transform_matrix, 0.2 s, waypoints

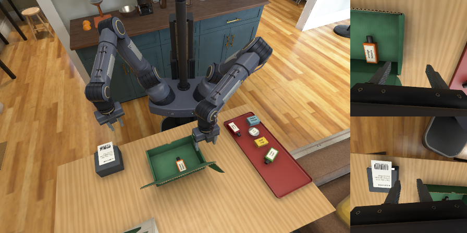R 414 -320 212, -2 0 -100, -49 87 1, 35. L 480 89 127, 10 3 -99, -34 94 0, 78. Base. Camera 915 -4 901, -62 -5 -78, 0 100 -6
right matrix: -0.870 -0.493 -0.020 0.414 -0.493 0.870 0.004 -0.320 0.015 0.014 -1.000 0.212; gripper: 0.035
left matrix: -0.935 -0.341 0.099 0.480 -0.339 0.940 0.035 0.089 -0.105 -0.001 -0.994 0.127; gripper: 0.078
base: 0.000 0.000 0.000

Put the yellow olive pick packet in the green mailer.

right matrix: -0.869 -0.495 -0.019 0.414 -0.495 0.869 0.001 -0.321 0.016 0.011 -1.000 0.212
left matrix: -0.931 -0.342 0.129 0.460 -0.338 0.940 0.049 0.153 -0.138 0.002 -0.990 0.122
